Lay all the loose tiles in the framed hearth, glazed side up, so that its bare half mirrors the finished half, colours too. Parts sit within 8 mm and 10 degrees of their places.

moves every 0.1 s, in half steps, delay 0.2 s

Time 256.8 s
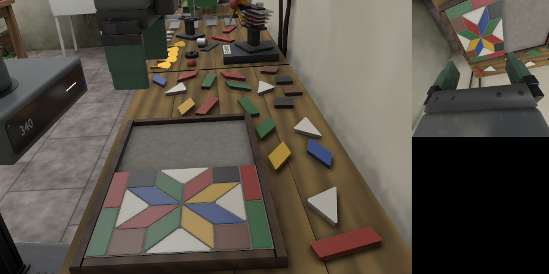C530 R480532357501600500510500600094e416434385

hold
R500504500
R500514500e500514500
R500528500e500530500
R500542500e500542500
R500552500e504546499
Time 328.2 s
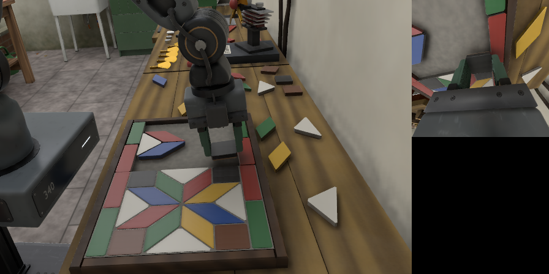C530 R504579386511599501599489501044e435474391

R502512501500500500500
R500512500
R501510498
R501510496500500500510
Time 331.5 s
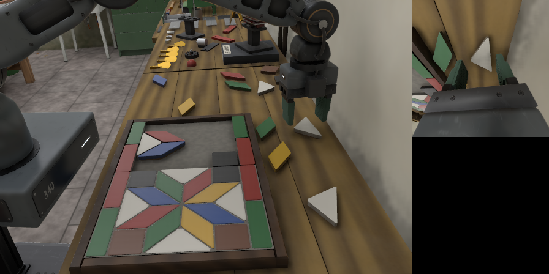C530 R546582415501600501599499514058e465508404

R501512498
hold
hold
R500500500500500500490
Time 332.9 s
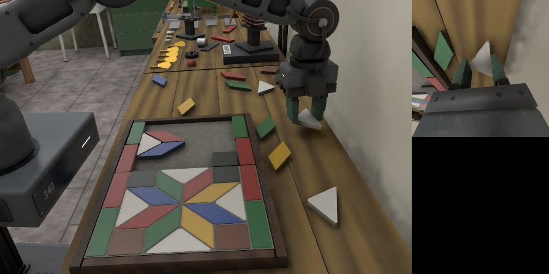C530 R545579415501600501599498514041e464506404

R417496478501506496500
R415498477501506496500
R444500485
R479500495500502500500
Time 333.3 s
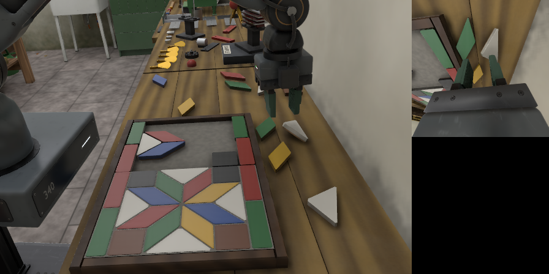C530 R532575411505600501599495509035e453490402

R500502500
hold
hold
R511502499
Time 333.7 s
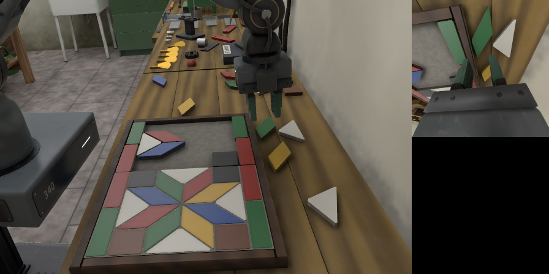C530 R525575409506600501600494507035e448484401

R526506498499502502517
R543516498500502506500
R557526501500502506500
R553528499500502506500
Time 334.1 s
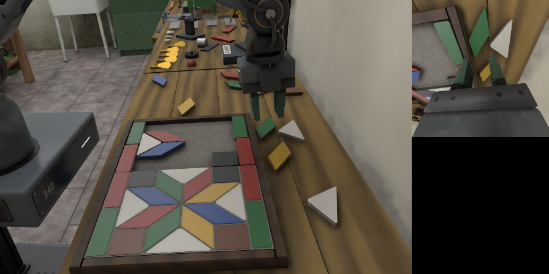C530 R528575409505600501600495506035e453489401

R540522499499502504500
R523512500499502502500
hold
hold
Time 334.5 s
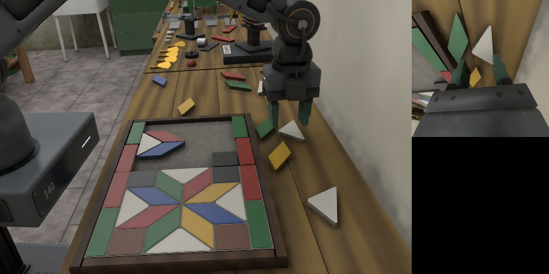C530 R537580409501600500600499505051e460497401

hold
hold
hold
R502512501
R504524501
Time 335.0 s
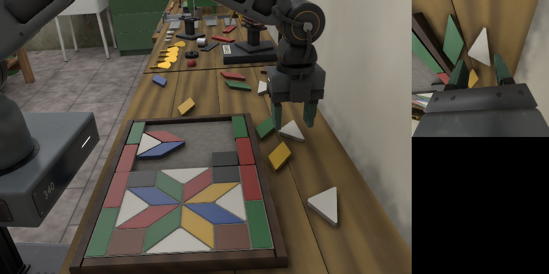C530 R539581409501600500600499505052e461499401

R502528501
R500522500
R500512500
R500506500
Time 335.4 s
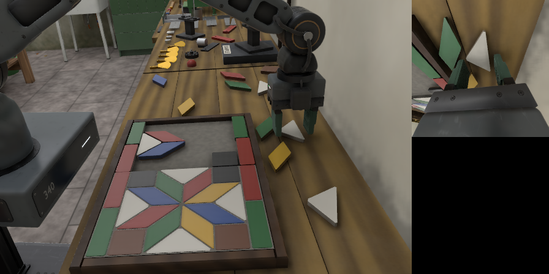C530 R539585409501600500600499505052e462501401

hold
R500500500500500500484
hold
hold
hold
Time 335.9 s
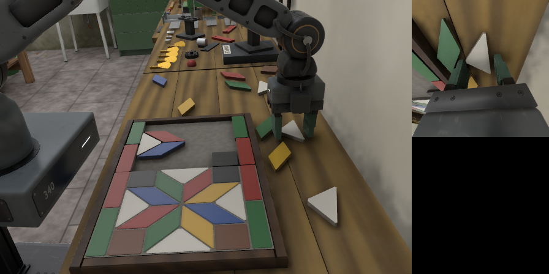C530 R539586409501600500600499505051e462502401

hold
hold
R500490500500500500493
R500470500500500500504
R491452497
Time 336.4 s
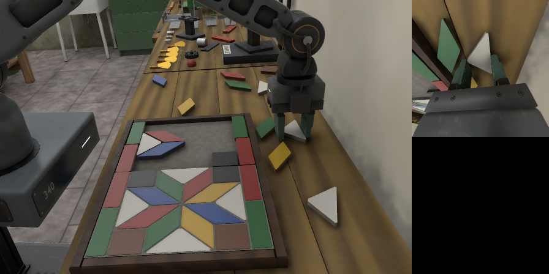C530 R539586409501600500600499505041e462502401

R475442493501500496500
R453454488501502496500
R432474483500502494500
R417492478500502494500
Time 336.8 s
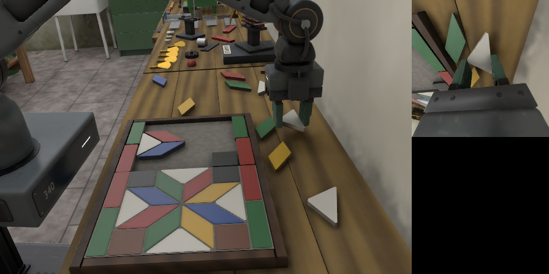C530 R537578409502600500600498505041e458496401

R407496476501502492500
R407502476501502492500
R415514477500502494500
R430520482499502496500
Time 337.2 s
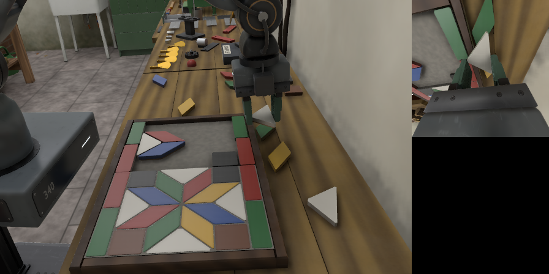C530 R521575404507600501600493503041e445481398

R448518486499502496500
R465512492
R485506495501502498500
hold
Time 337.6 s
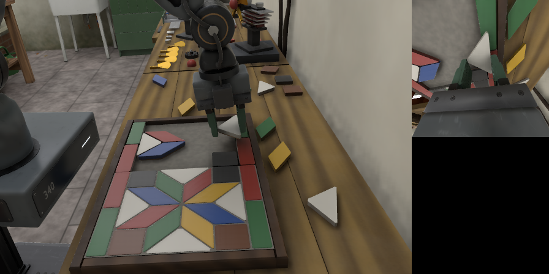C530 R505578400513599501599487502041e434474397

hold
hold
R499502502499500502500
R499506502
R499510502499500502500
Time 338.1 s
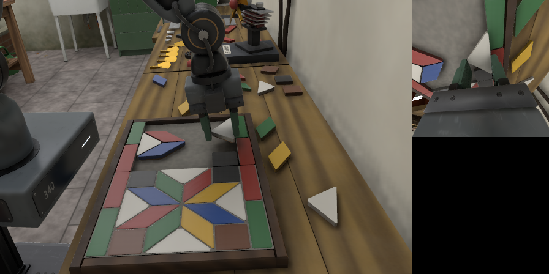C530 R504579400513599501599487501041e434474396

R500512500
R500512500
R500510500
R503510499
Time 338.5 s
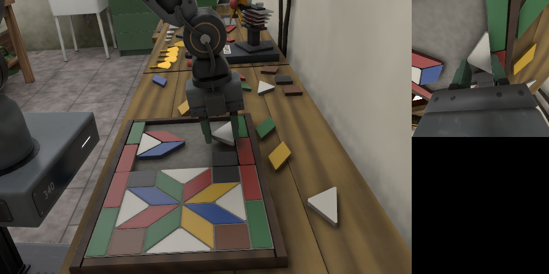C530 R504581400512599500599488501041e436475397

R504510499500500500510
R503506499500500500504
R500502500
hold
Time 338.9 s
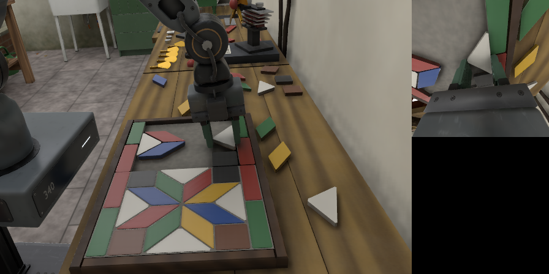C530 R505583400512599500599488501045e437476397

hold
hold
hold
hold
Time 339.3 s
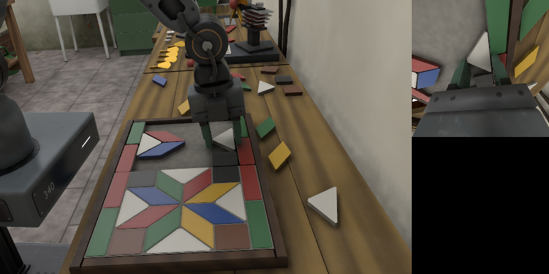C530 R505583400512599500599488501045e437476397

R500486500
R501470503502500501516
R508462520506502500500
R516462539511506498500
R524474565515508494500
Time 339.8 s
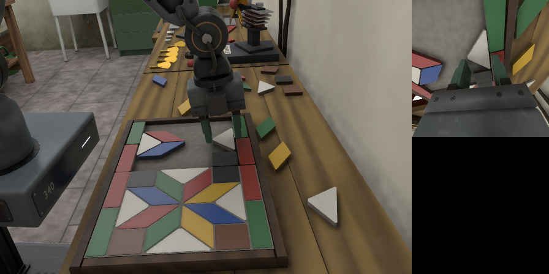C530 R505579400512599501599488501045e436475397

R530488584518510496500
R538496600520510496500
R540498607523510495500
R540496611523510495500
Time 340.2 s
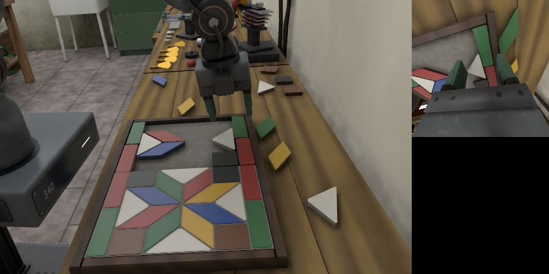C530 R511575418515598513599486492061e437476401

R542498612523510495500
R543498610520510496500
R541498609520510496500
R541498609522510497500
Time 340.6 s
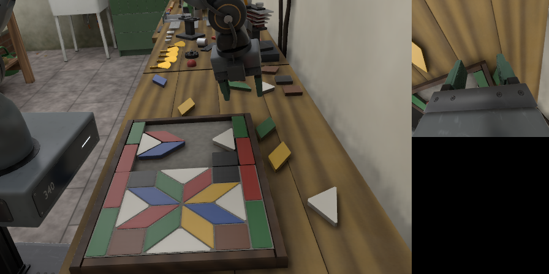C530 R518574438518595526598485484061e441479406

R540498611524510498500
R543498610524510498500
R543500610522508497500
R543500610522508497500
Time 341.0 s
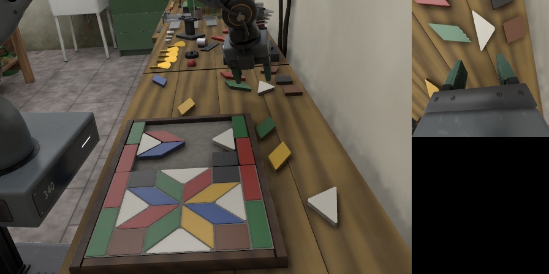C530 R527573464522589540596488474061e448488416

R540500611524510498500
R541500609523510500500
R541502609523508500500
R538508600522508499500
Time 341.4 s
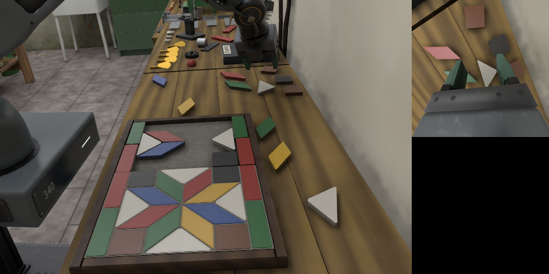C530 R534573484525582551594491467061e452496423

R534514586522508499500
R528518567522508499500
R520518547517506500500
R511510525
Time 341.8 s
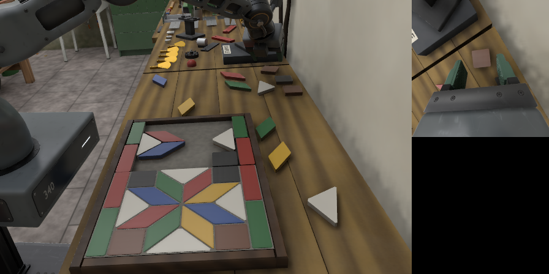C530 R542575505528573562592498461061e459515432

hold
hold
hold
hold
R500500500
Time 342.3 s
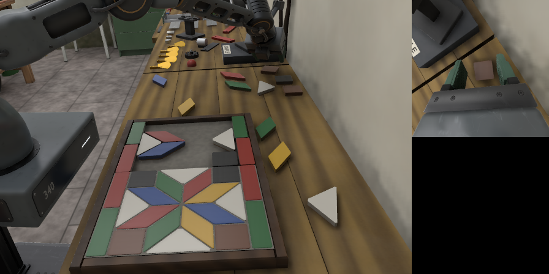C530 R543577509529571565591499459061e459519434

R500508500
R502520501
R502526501502498501488
R502524501
R500518500500500500500
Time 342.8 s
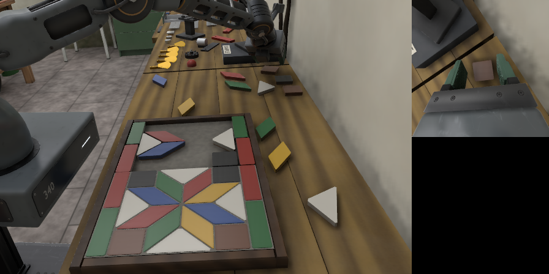C530 R543579509529571565591499460061e460520434

R500508500
hold
hold
R500500500500500500490
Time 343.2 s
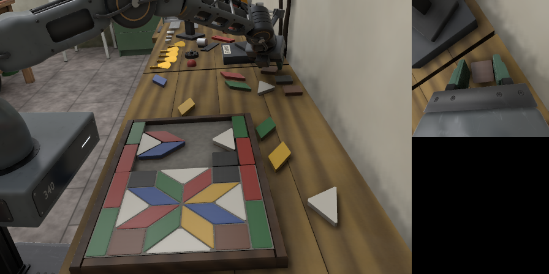C530 R543582509529570565592500460049e460522434

hold
hold
hold
R500490500500500500493
R500472500500500500504
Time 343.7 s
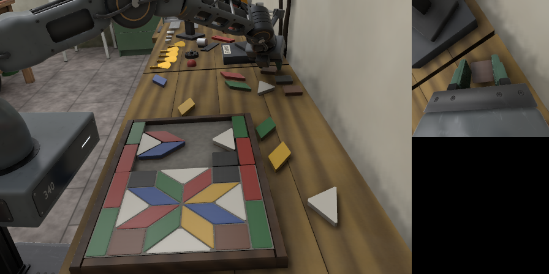C530 R543582509529570565592500460044e460522434

R495454490500498500500
R488446475501494498500
R478456454499492497500
R468476434499490497500
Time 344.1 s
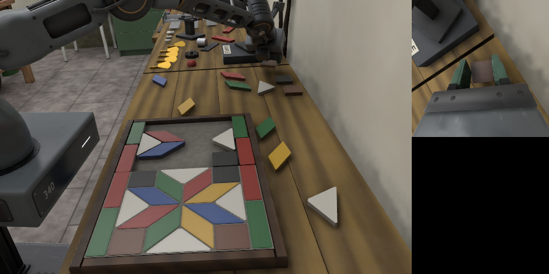C530 R543576508528570565592500461044e460519434

R460494419499488497500
R455500409499486497500
R452500405496486499500
R451500403496486499500
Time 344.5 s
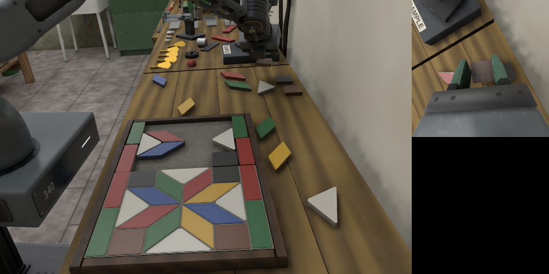C530 R536572493525570567595497468044e456503426

R451500403499486497500
R453500403499486497500
R453500403499486497500
R451498403499486497500
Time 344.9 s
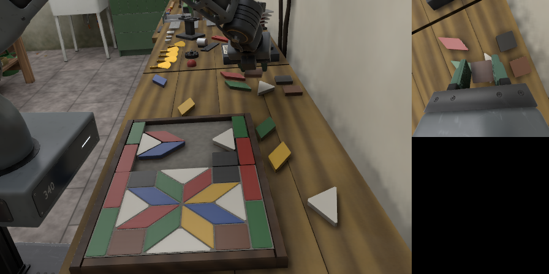C530 R526572473520570568597494477044e451491416

R451498403499488497500
R453500403499488497500
R453500402501486498500
R453500403501486498500
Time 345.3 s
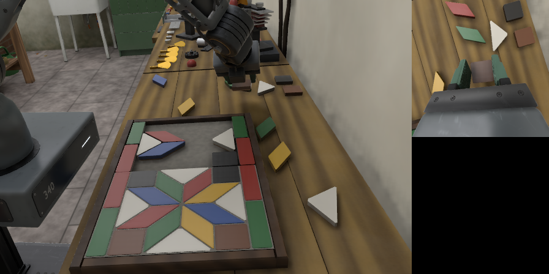C530 R515571450516571569599491487044e445482404

R455504409501486498500
R458514418499486497500
R466522431499488497500
R474520447501490498500
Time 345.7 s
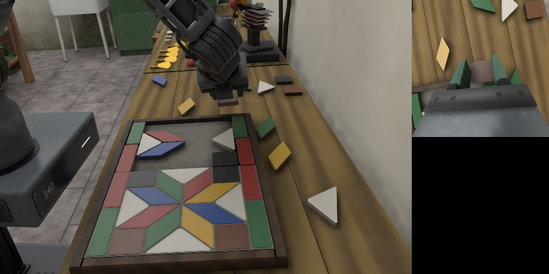C530 R507572433511570571599490495044e442479397

R484514467501492498500
R493508485
hold
hold
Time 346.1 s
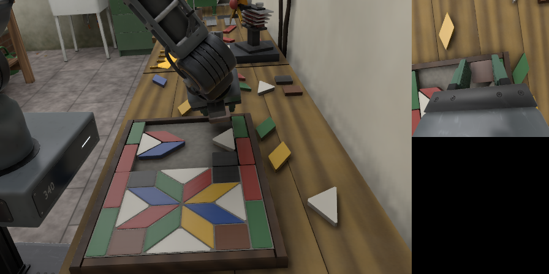C530 R502576423508570571599488501044e442479392

hold
R501500503
R503504503
R503508503499500502500
R501510503
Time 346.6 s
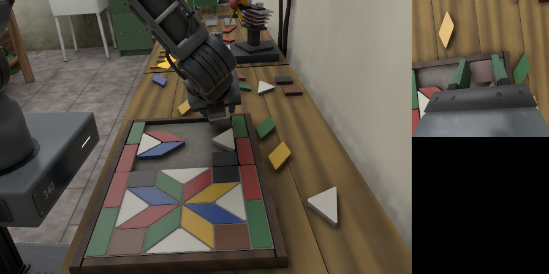C530 R503576424508570571599488501044e442479392

R499512502
R500512500
R502512501
R504508501500500500510
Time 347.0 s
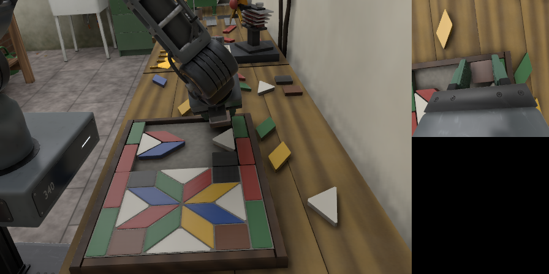C530 R503578424507570571599489501044e443480392

R502504501500500500504
hold
R500500500
hold
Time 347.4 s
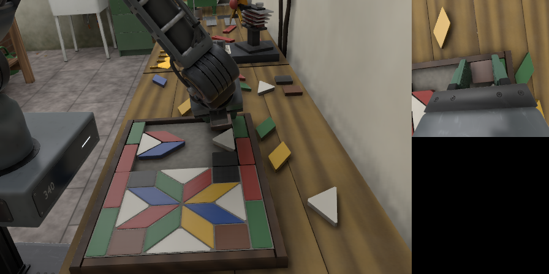C530 R503580424507570571599489501044e445481392

hold
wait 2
R501486498
R502472501500500500513
R511462517500502500500
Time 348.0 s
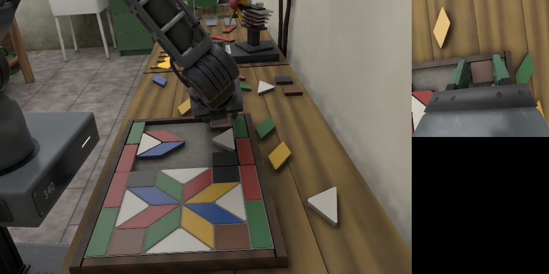C530 R503580424507570571599489501048e445481392

R524464534501502503500
R541478554501502504500
R552494571
R561502587501502504500
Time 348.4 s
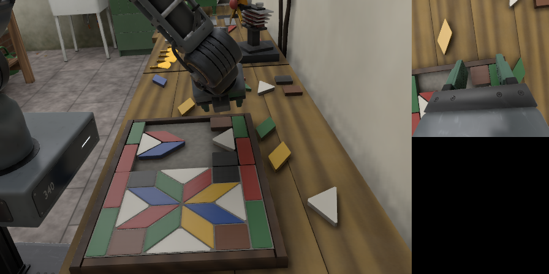C530 R506573428507570571599489500061e442479394

R566502592
R569502594501504503500
R569502594501504503500
R569502595501504504500
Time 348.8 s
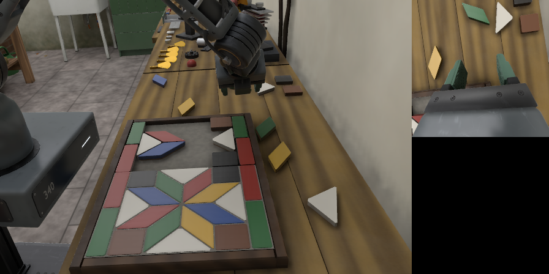C530 R518572445505570571600492500061e449485401

R569502595
R569502595499502502500
R567504593501502504500
R562512585501504504500
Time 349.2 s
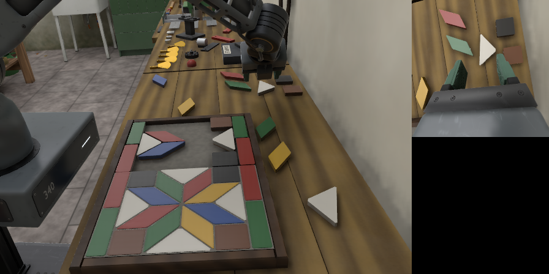C530 R533572467505570571600495498061e460501413

R555518574501504503500
R543520559
R531518540501502503500
R518512521
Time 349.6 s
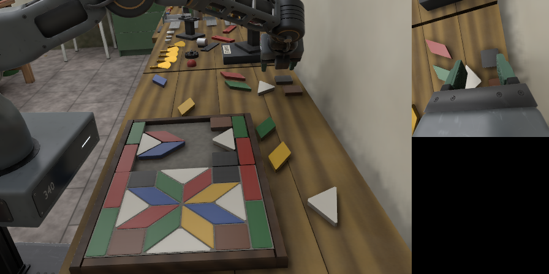C530 R544574483504571571600498496061e465517420

hold
hold
hold
R501514498
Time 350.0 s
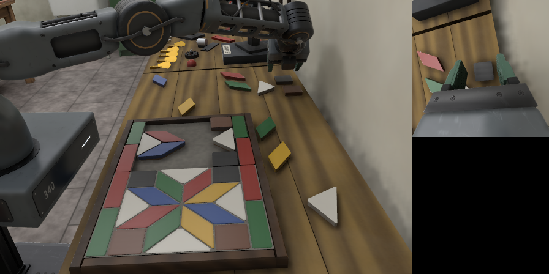C530 R548577488503570571600500496061e468532422

R501526498500500500488
R501530498
R501522498
R501510498
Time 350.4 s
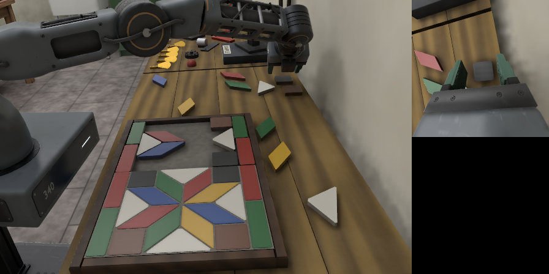C530 R548579488503570571600500496061e468533422

hold
R500500500
R500500500500500500490
hold
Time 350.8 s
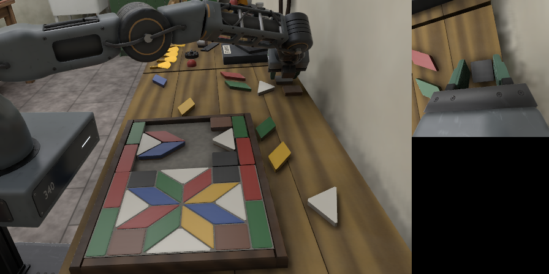C530 R548582488503570571600500495049e468535422

hold
hold
R500496500500500500493
R500480500500500500504
R499462497
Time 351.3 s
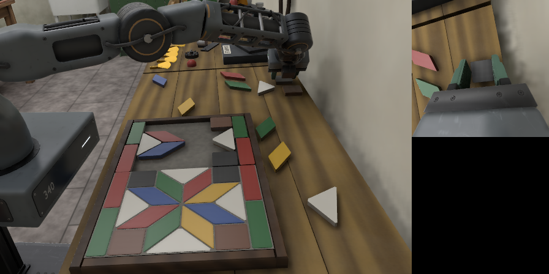C530 R548582488503570571600500495044e468535422

R488450485
R475450468
R457464445499500502500
R444486430499498504500
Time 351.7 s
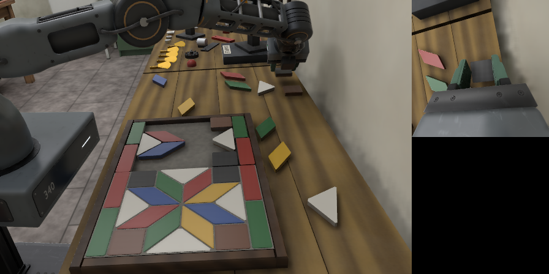C530 R547575486504570571600500495044e468528422

R433498418
R427500411501498504500
R426500409501498504500
R424500408501496504500
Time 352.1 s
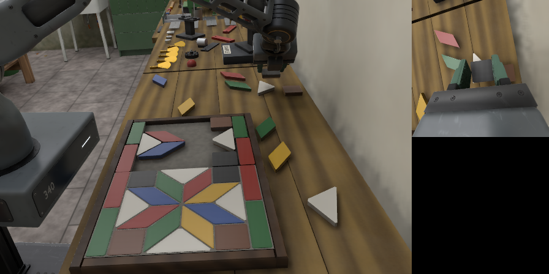C530 R533572469502570571600501496044e459500412

R426500409499496504500
R426500409499498504500
R426500407499498504500
R427500410501498504500
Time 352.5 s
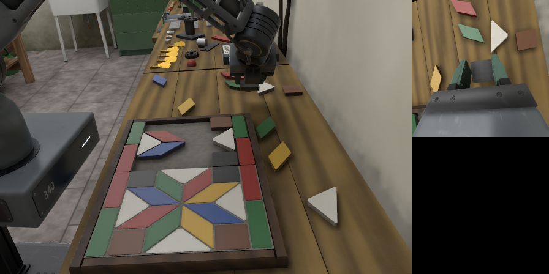C530 R518572449500570571600503497044e451487403

R427500410501496504500
R426500409
R426500407499498504500
R426500407500498506500
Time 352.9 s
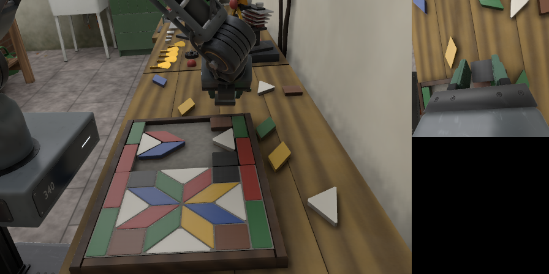C530 R503572430498570571600505498044e442479395

R427500410
R427500410501498504500
R426500407499498504500
R429502410499496504500
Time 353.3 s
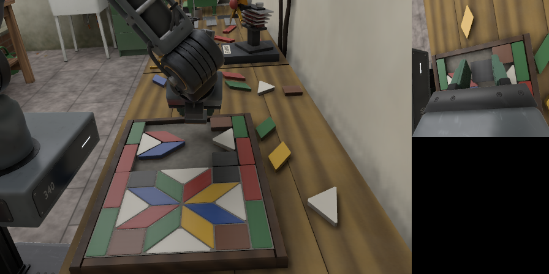C530 R490572413496570571600507499044e436475389

R435508418501496504500
R442518427
R456522443499498504500
R469518460499498504500
